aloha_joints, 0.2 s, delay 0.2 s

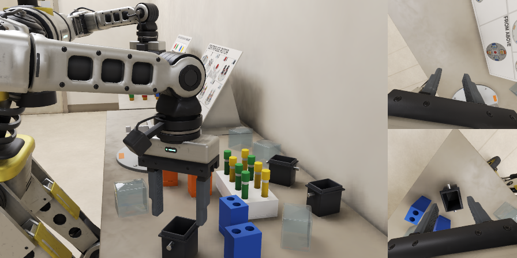R joints 68 97 -77 118 -92 81 -33, 307 -433 82, 0 0 -100, -82 57 0, 63. L joints 112 82 -101 125 -81 97 -82, 329 333 171, 0 0 -100, 82 -57 0, 46. Torso joints 331. Base. Camera 226 -960 367, 19 94 -28, 98 -20 0
[1.951, 1.435, -1.767, 2.183, -1.421, 1.689, -1.431, 0.42, 1.186, 1.691, -1.337, 2.067, -1.605, 1.422, -0.580, 0.58, 0.331, 0.000, 0.000, 0.000]

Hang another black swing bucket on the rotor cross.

[1.951, 1.435, -1.767, 2.182, -1.421, 1.689, -1.431, 0.42, 1.134, 1.668, -1.384, 2.047, -1.652, 1.334, -0.564, 0.58, 0.331, 0.000, 0.000, 0.000]
